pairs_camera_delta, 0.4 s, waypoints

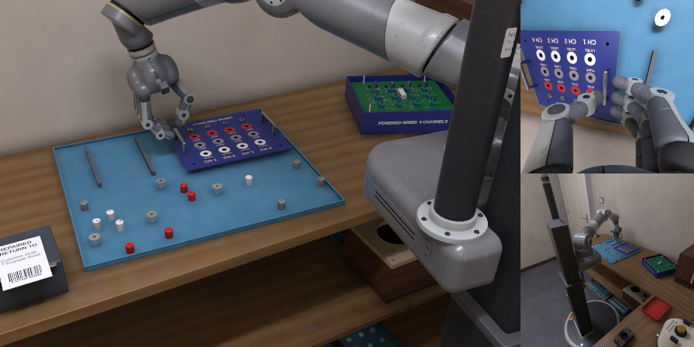R -204 -116 1391, 24 76 61, -89 42 -18, 12, tips 0 -18 173, 30 17 176, 0 17 177, -30 17 176. Base. Camera 1549, 0 -84 -55

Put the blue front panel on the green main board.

position x=+0 y=+0 z=+0 rotation rx=+0.0 ry=-0.2 rz=+0.2 grip=+10 thumb thumb_x=+0 thumb_y=-5 thumb_z=+2 index index_x=+0 index_y=+4 index_z=+2 middle middle_x=+0 middle_y=+5 middle_z=+1 ring ring_x=+0 ring_y=+4 ring_z=+2 | base forward=+0 left=+0 turn_left=+0.0
